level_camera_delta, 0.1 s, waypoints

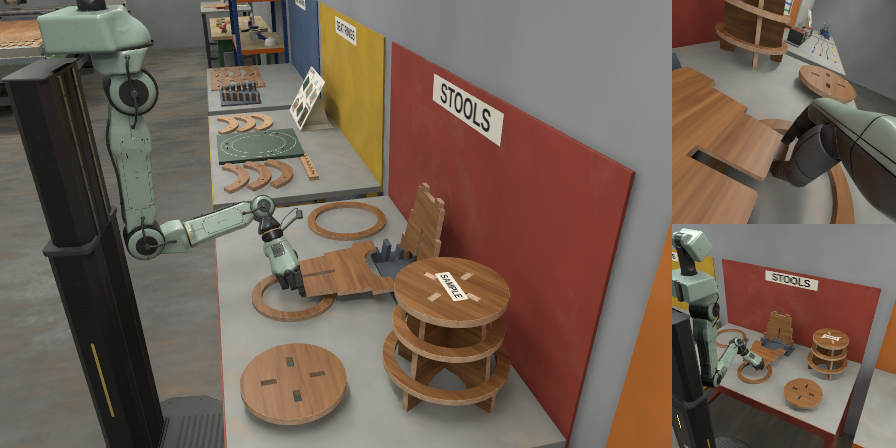R -127 933 1375, 28 96 6, 21 0 -98, 15, tips 20 33 148, 20 80 150, 8 54 76, -14 52 67. Base. Camera 976, -1 46 89, 100 2 0

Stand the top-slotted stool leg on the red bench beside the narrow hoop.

R494498499500500500486t503526491i505473491m500500500r500499500
